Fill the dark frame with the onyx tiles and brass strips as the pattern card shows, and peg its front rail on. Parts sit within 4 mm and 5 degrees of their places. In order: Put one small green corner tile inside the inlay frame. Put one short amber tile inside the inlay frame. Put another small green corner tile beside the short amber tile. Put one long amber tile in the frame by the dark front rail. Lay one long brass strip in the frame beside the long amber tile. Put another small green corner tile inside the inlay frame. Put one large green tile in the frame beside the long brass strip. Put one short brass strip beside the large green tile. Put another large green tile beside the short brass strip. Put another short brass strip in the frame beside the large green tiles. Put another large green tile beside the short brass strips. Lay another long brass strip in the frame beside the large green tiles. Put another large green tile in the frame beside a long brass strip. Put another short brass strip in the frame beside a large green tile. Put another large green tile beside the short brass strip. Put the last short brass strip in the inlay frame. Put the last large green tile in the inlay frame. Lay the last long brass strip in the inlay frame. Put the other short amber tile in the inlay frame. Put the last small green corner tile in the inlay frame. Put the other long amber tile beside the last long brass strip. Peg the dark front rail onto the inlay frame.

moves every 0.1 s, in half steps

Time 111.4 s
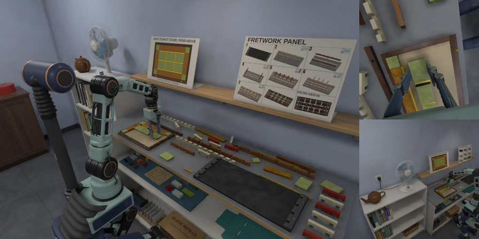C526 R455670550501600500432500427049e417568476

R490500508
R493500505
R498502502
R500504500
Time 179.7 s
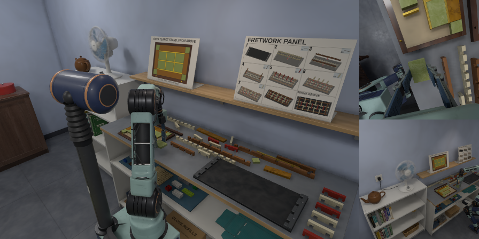C526 R466661512500600499571501571049e466569428

R428502599502496500500
R434516590
R446522574e491542572
R462520553504498501500
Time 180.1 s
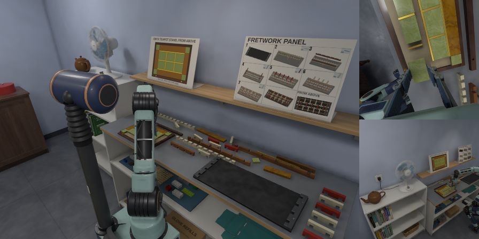C526 R450663534501600498569500572049e463579448

R478512534
R488504518
hold
hold
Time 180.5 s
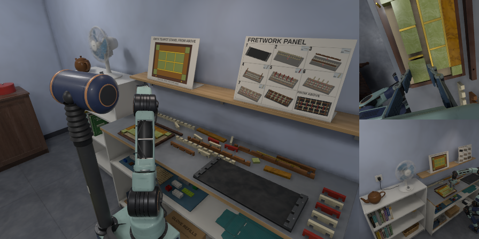C526 R447665539501600500569500573049e462582452

hold
hold
hold
R500514500
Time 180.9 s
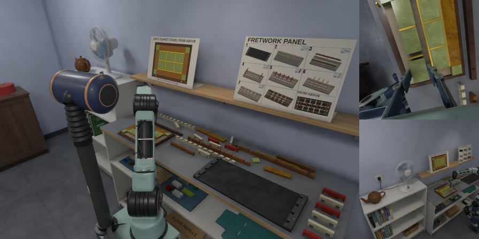C526 R447665539501600500569500573049e462582452

R500526500
R500524502
R498516502
R495508505
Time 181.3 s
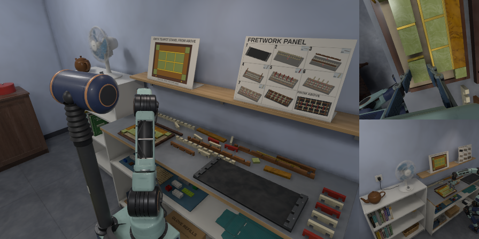C526 R446670539501600500569500573049e462583453

R492504507
R492500509
R490500508
R492498507
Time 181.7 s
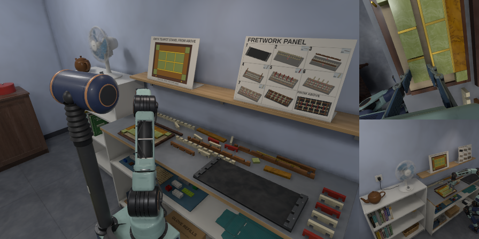C526 R444671541501600500569500573049e461584455

R495500505
R497502504
hold
R498502500
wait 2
R500502500500500500510
